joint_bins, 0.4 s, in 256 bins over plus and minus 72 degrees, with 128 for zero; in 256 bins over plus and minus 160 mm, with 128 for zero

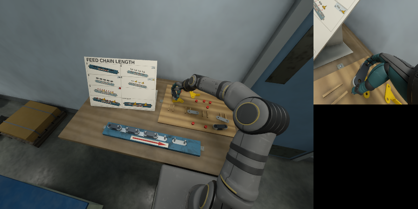R joints 16 39 38 89 -6 23 -4, 580 191 943, -9 25 -96, 93 37 1, 72, tips 12 -2 104, 21 83 105, 5 81 106. Torso joints 537. Base. Head 13 50. Camera 15 177 1504, 62 14 -77, 23 -97 0

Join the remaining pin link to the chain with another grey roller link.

165 131 165 153 127 140 93 181 128 128 128 127 127 128 128 128 128 128 128 128 128 128 128
